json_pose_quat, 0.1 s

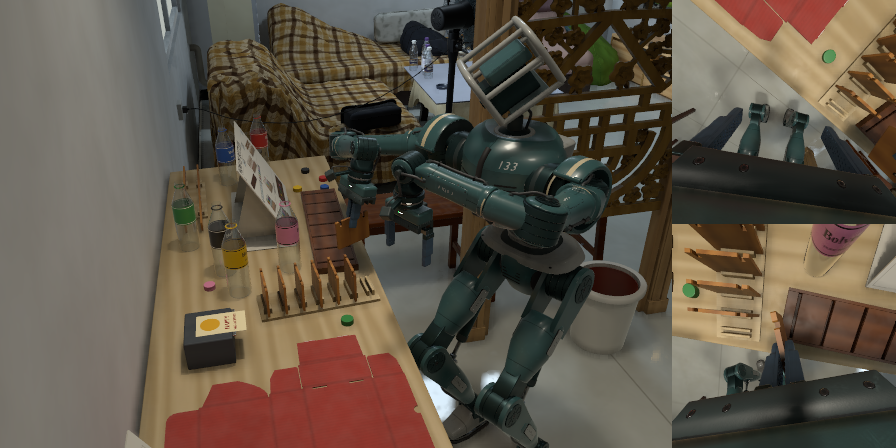R 361 -253 146, 23 -3 -97, -8 -100 1, 5. L 413 25 206, 0 0 -100, 0 -100 0, 110. Base. Camera 1281 943 971, -51 -71 -48, -80 60 -4
{"right": {"position": [0.361, -0.253, 0.146], "rotation": [0.010, 0.993, -0.039, 0.115], "gripper": 0.005}, "left": {"position": [0.413, 0.025, 0.206], "rotation": [0.000, 1.000, 0.001, 0.000], "gripper": 0.110}, "base": [0.000, 0.000, 0.000]}

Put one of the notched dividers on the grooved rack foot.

{"right": {"position": [0.387, -0.279, 0.134], "rotation": [0.030, 0.973, -0.184, 0.133], "gripper": 0.000}}
